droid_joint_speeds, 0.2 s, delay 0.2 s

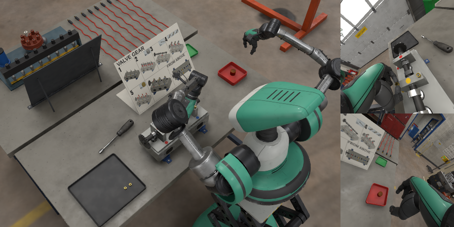R joints 112 87 -77 114 -103 86 -140, 473 -399 250, 0 0 -100, 97 -25 0, 23, tips 15 21 125, 15 73 125, 6 44 74, -10 40 66, -21 39 59. L joints 139 12 -124 100 122 -102 170, 419 93 155, 0 0 -100, 21 -98 0, 1, tips 17 -34 106, 18 -57 108, 7 -44 74, -10 -40 66, -21 -39 60. Torso joints 225. Base. Camera -263 698 1404, 47 -38 -80, -65 -76 -2

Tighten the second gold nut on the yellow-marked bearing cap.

[0.01, 0.00, 0.00, 0.01, 0.00, 0.01, 0.01, 0.76, 0.000, 0.000, 0.000, 0.000, 0.000, 0.000, 0.000, 0.000, 0.000, 0.000, 0.000, 0.000, 0.000, 0.000, 0.000, 0.11, 0.21, 0.13, 0.53, -0.63, 0.20, -0.76, 1.00, 0.002, -0.010, 0.005, 0.005, 0.009, 0.003, 0.000, -0.001, -0.011, 0.000, 0.000, -0.012, 0.003, 0.000, -0.012, 0.000, 0.000, 0.000, 0.00]
